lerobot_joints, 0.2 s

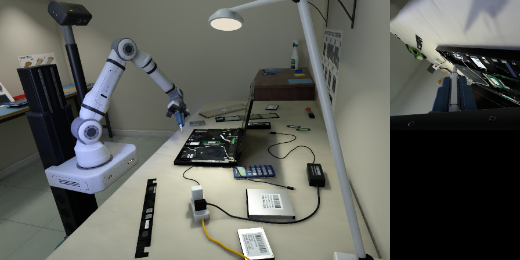R joints -63 32 110 -50 86 -75, 394 272 96, 46 -77 -44, 47 64 -62, 11. Torso joints 325. Base. Camera 962 -798 505, -39 85 -35, 92 39 -9
{"j1.pos": -62.5, "j2.pos": 31.9, "j3.pos": 110.5, "j4.pos": -50.0, "j5.pos": 86.3, "j6.pos": -74.8, "grip.pos": 10, "t1.pos": 324.6, "forward.pos": 0.0, "left.pos": 0.0, "turn_left.pos": 0.0}

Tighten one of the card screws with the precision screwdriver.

{"j1.pos": -55.8, "j2.pos": 29.8, "j3.pos": 105.2, "j4.pos": -40.2, "j5.pos": 84.5, "j6.pos": -93.9, "grip.pos": 0, "t1.pos": 324.6, "forward.pos": 0.1, "left.pos": 0.0, "turn_left.pos": 0.0}
